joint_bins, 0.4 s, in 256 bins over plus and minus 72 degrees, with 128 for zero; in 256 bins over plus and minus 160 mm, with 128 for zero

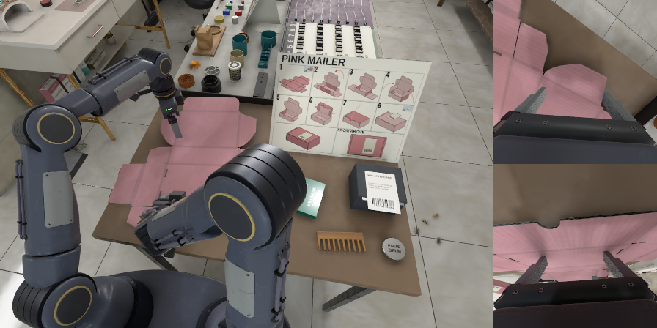R joints -44 31 17 132 -93 52 127, 358 31 18, 71 8 -70, -11 99 0, 110. L joints -6 52 10 52 -27 83 -46, 618 147 41, -2 -1 -100, 90 44 -2, 110. Torso joints 411. Base. Camera 49 -205 677, 56 12 -82, 16 -99 -3

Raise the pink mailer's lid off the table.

128 128 128 128 128 128 128 255 125 117 129 133 130 134 130 255 128 128 128 128
